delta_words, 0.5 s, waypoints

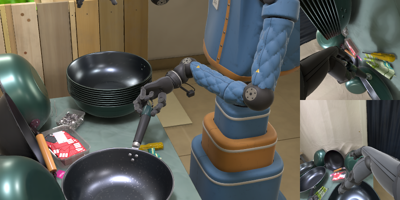R -177 589 1685, 14 64 -75, -94 -15 -30, 96, tips 17 -13 122, 29 106 123, 6 107 125, -18 107 121. L 4 874 1397, -26 34 -90, 92 -19 -33, 24, tips 16 -27 123, 25 -68 124, 6 -68 124, -13 -41 58. Camera 1008, 1 51 86, 100 -1 0

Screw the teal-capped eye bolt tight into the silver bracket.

R right 0 L right 0 tipnear 15 cw 20 tipright 54 close 15t505463484i498521493m500519492r500498499
